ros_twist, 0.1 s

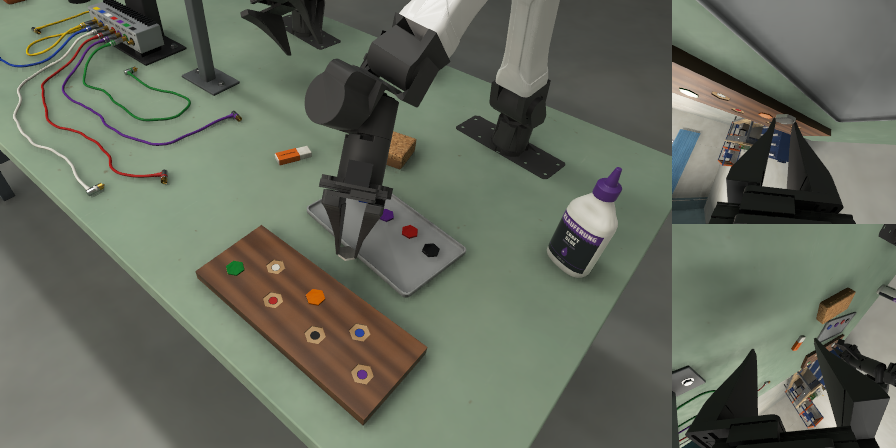R 228 -89 100, 26 60 -76, -39 78 48, 75. L 481 325 47, 56 37 -74, -60 79 -6, 22. Camera 783 636 545, -46 -52 -72, -75 66 2

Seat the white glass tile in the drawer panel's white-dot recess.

right_twist: {linear: {x: 0.000, y: 0.000, z: 0.000}, angular: {x: 0.00, y: 0.00, z: 0.00}}
right_gripper: {position: 0.075}
left_twist: {linear: {x: 0.095, y: -0.066, z: -0.008}, angular: {x: 0.05, y: -0.14, z: -0.64}}
left_gripper: {position: 0.018}
